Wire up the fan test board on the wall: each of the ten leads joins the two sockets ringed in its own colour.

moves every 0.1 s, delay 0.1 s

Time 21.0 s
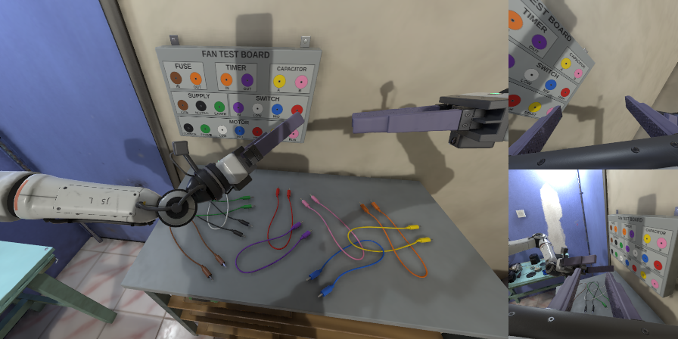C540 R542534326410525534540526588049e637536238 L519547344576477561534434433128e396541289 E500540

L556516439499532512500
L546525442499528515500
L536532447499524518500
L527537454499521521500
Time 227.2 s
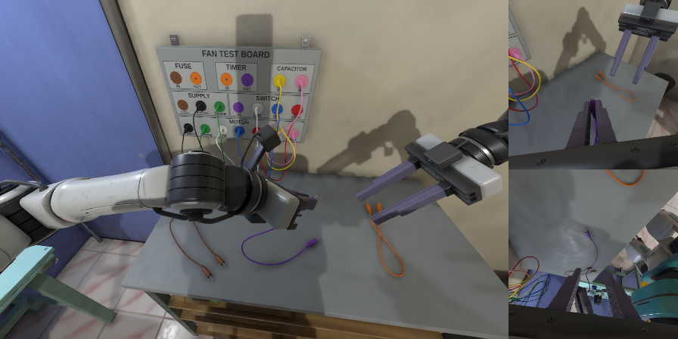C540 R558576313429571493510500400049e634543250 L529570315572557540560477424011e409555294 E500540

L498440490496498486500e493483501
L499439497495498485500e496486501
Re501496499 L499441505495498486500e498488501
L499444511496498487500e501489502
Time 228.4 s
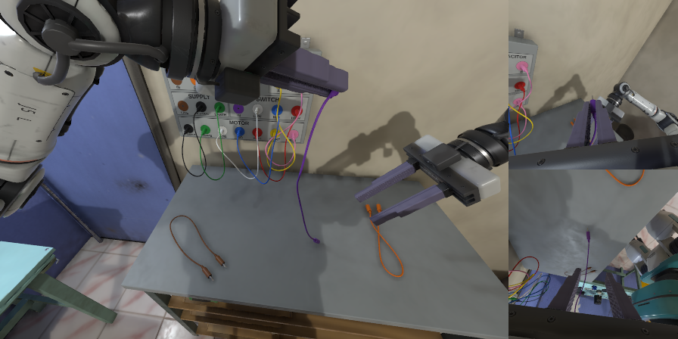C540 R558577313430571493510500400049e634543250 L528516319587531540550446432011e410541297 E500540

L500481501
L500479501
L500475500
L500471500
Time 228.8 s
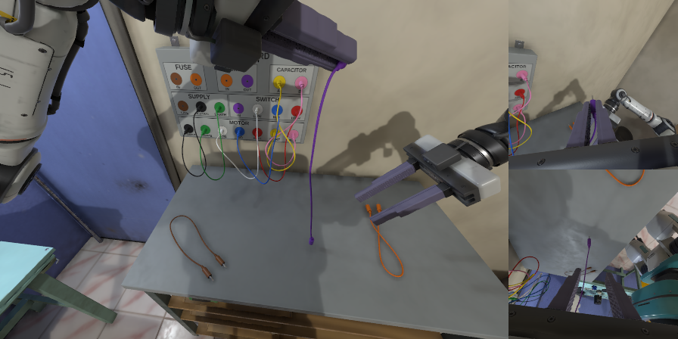C540 R558577313430571493510500400049e634543250 L528506320586530540551446433011e413533298 E500540

L500473500
L500480500
L500489500
hold
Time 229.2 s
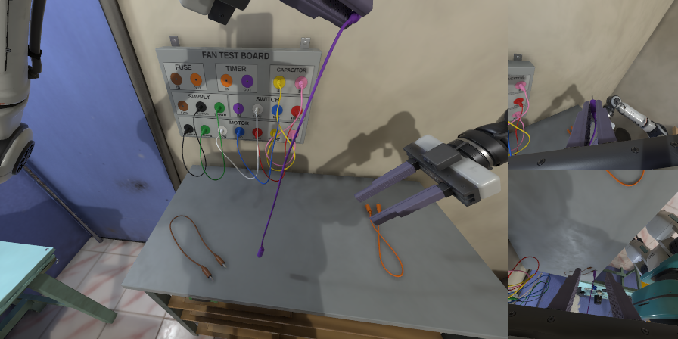C540 R558577313430571493510500400049e634543250 L528496319586530540551446433011e415527298 E500540

hold
hold
hold
hold
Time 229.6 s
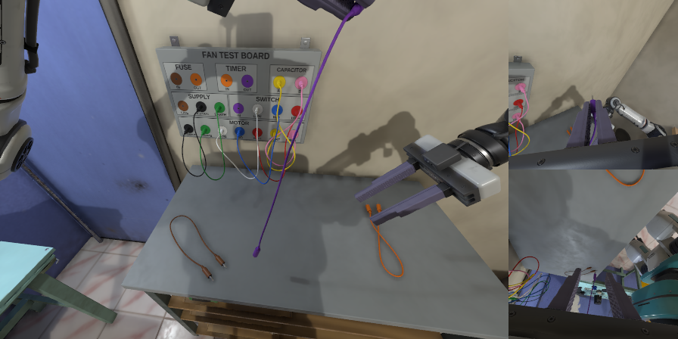C540 R558577313430571493510500400049e634543250 L528495319586530541550446433011e416526298 E500540

hold
hold
hold
hold
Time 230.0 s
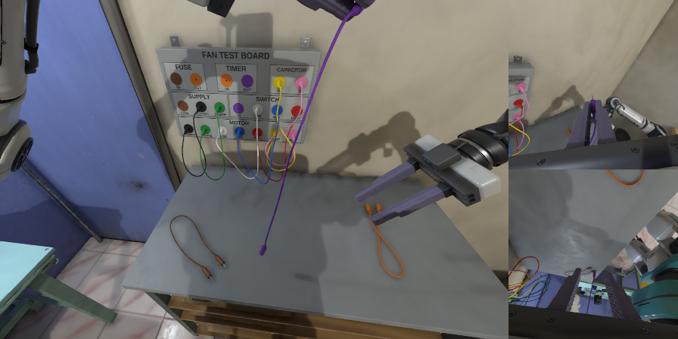C540 R558577313430571493510500400049e634543250 L528495319586530541550446433011e416526298 E500540

hold
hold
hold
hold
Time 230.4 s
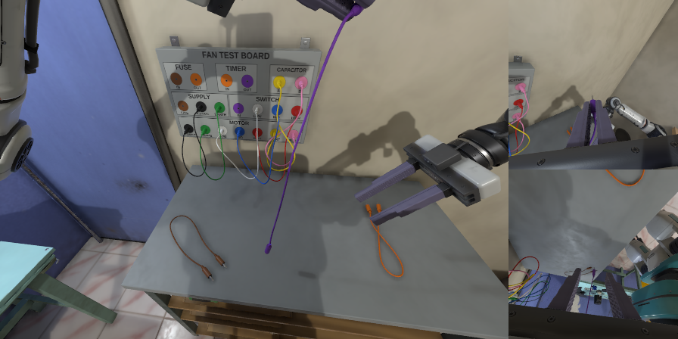C540 R558577313430571493510500400049e634543250 L528495319586530541551446433011e416526298 E500540

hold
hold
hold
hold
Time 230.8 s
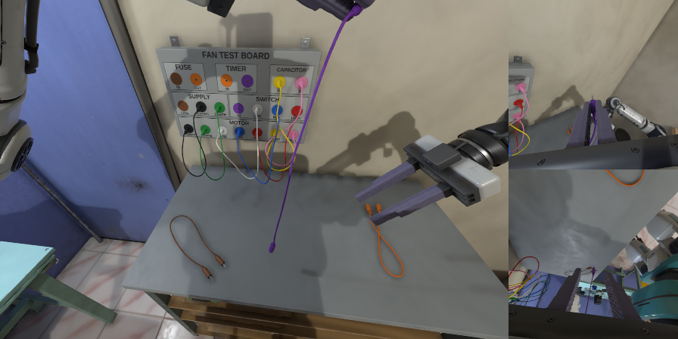C540 R558577313430571493510500400049e634543250 L528495319586530541551446433011e416526298 E500540

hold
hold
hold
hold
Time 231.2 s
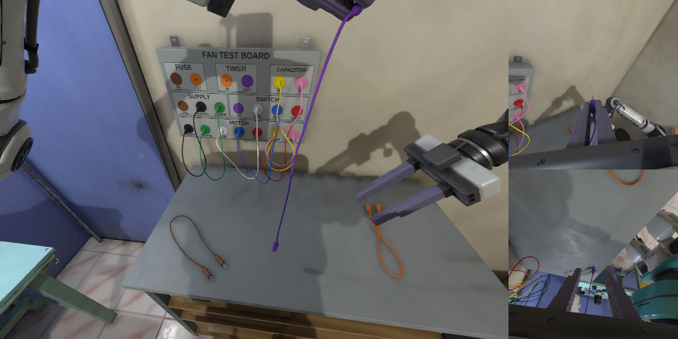C540 R558577313430571493510500400049e634543250 L528495319586530541551446433011e416526298 E500540

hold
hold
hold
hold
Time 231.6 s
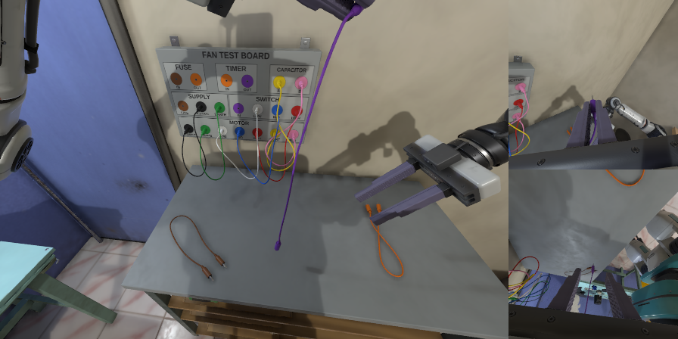C540 R558577313430571493510500400049e634543250 L528495319586530541550446433011e416526298 E500540

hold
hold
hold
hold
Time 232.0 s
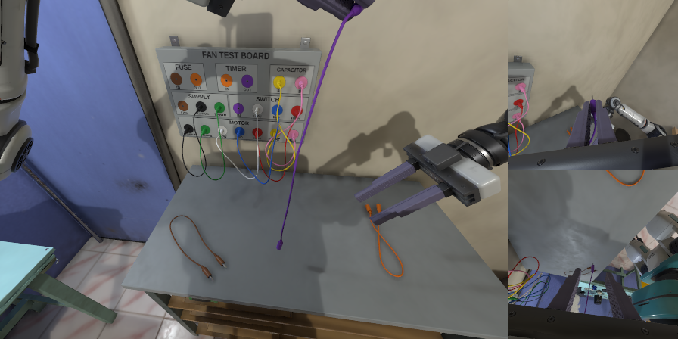C540 R558577313430571493510500400049e634543250 L528495319586530541550446433011e416526298 E500540

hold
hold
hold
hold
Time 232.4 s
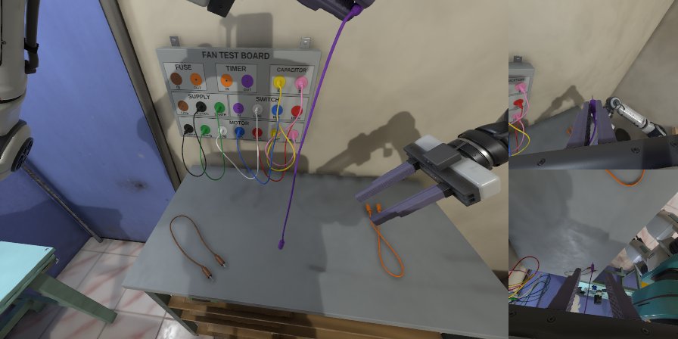C540 R558577313430571493510500400049e634543250 L528495319586530541550446433011e416526298 E500540

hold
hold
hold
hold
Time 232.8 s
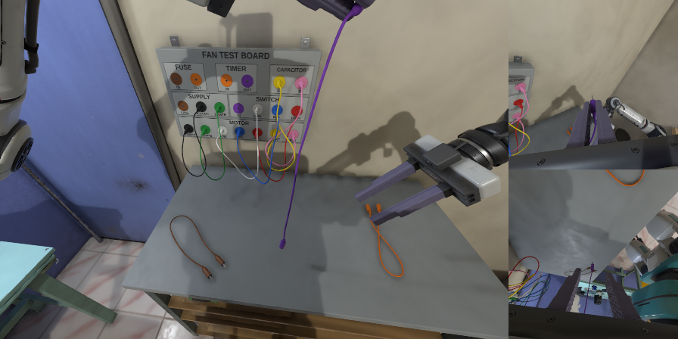C540 R558577313430571493510500400049e634543250 L528495319586530541550446433011e416526298 E500540

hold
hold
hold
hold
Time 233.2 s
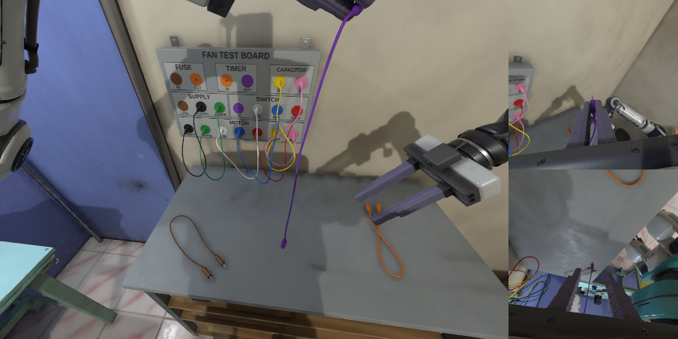C540 R558577313430571493510500400049e634543250 L528495319586530541550446433011e416526298 E500540

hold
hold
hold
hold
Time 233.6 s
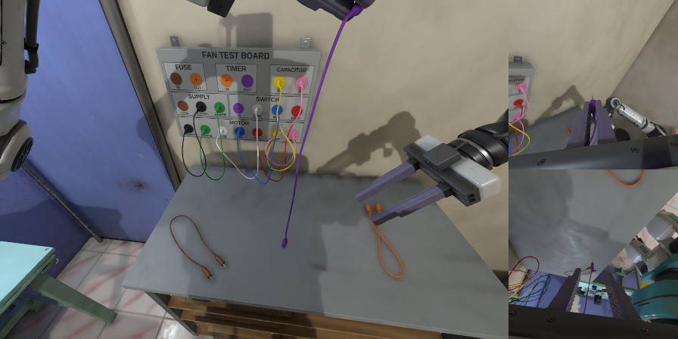C540 R558577313430571493510500400049e634543250 L528495319586530541550446433011e416526298 E500540

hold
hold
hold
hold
R494504499
